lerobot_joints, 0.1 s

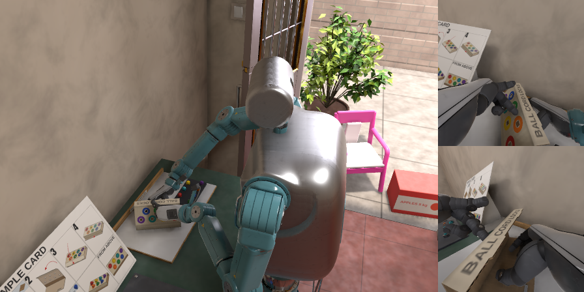R joints 66 30 -109 66 6 21 119, 489 -50 26, -31 71 -64, 91 40 0, 28, tips 16 17 124, 15 77 125, 6 44 74. L joints 9 5 -47 106 -34 -55 109, 455 -41 100, 44 -66 -61, -83 -55 0, 0, tips 51 -86 91, 17 -50 125, 6 -44 74. Torso joints 319. Base. Camera -14 894 1117, 22 -79 -58, -96 -28 1
{"right_j1.pos": 66.4, "right_j2.pos": 30.1, "right_j3.pos": -108.7, "right_j4.pos": 66.4, "right_j5.pos": 5.7, "right_j6.pos": 21.2, "right_j7.pos": 119.5, "right_grip.pos": 30, "right_thumb_x.pos": 15.9, "right_thumb_y.pos": 16.6, "right_thumb_z.pos": 124.4, "right_index_x.pos": 15.0, "right_index_y.pos": 76.6, "right_index_z.pos": 125.1, "right_middle_x.pos": 6.3, "right_middle_y.pos": 43.6, "right_middle_z.pos": 73.9, "left_j1.pos": 9.0, "left_j2.pos": 4.6, "left_j3.pos": -47.5, "left_j4.pos": 105.6, "left_j5.pos": -33.6, "left_j6.pos": -55.2, "left_j7.pos": 108.8, "left_grip.pos": 0, "left_thumb_x.pos": 51.5, "left_thumb_y.pos": -86.3, "left_thumb_z.pos": 91.2, "left_index_x.pos": 16.7, "left_index_y.pos": -50.2, "left_index_z.pos": 125.2, "left_middle_x.pos": 6.2, "left_middle_y.pos": -43.7, "left_middle_z.pos": 74.3, "t1.pos": 318.9, "forward.pos": 0.0, "left.pos": 0.0, "turn_left.pos": 0.0}

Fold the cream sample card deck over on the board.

{"right_j1.pos": 65.8, "right_j2.pos": 29.7, "right_j3.pos": -108.5, "right_j4.pos": 65.6, "right_j5.pos": 5.5, "right_j6.pos": 21.2, "right_j7.pos": 119.0, "right_grip.pos": 30, "right_thumb_x.pos": 8.9, "right_thumb_y.pos": 18.5, "right_thumb_z.pos": 123.4, "right_index_x.pos": 14.0, "right_index_y.pos": 80.5, "right_index_z.pos": 126.1, "right_middle_x.pos": 6.2, "right_middle_y.pos": 43.7, "right_middle_z.pos": 74.4, "left_j1.pos": 5.9, "left_j2.pos": 7.8, "left_j3.pos": -45.9, "left_j4.pos": 109.6, "left_j5.pos": -33.8, "left_j6.pos": -53.7, "left_j7.pos": 110.1, "left_grip.pos": 0, "left_thumb_x.pos": 23.5, "left_thumb_y.pos": -47.3, "left_thumb_z.pos": 82.2, "left_index_x.pos": 18.4, "left_index_y.pos": -38.6, "left_index_z.pos": 120.9, "left_middle_x.pos": 6.4, "left_middle_y.pos": -43.7, "left_middle_z.pos": 75.1, "t1.pos": 318.6, "forward.pos": 0.0, "left.pos": 0.0, "turn_left.pos": 0.0}
